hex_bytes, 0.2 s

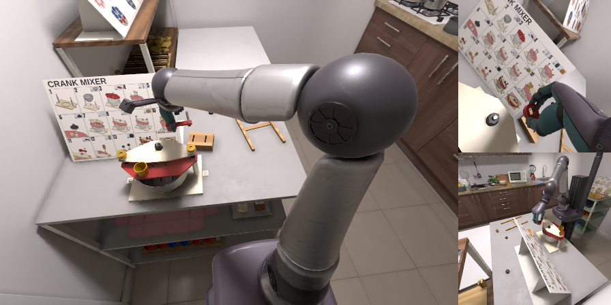R -187 453 476, 0 100 2, -43 -1 90, 23, tips 15 28 124, 24 66 126, 6 64 125, -10 43 56, -22 42 51. Base. Camera 634, 0 78 62, 100 0 0

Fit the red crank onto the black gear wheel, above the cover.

9626EF75B8007FC8BCEBE800800800800800800800800800800800800800800800800800800
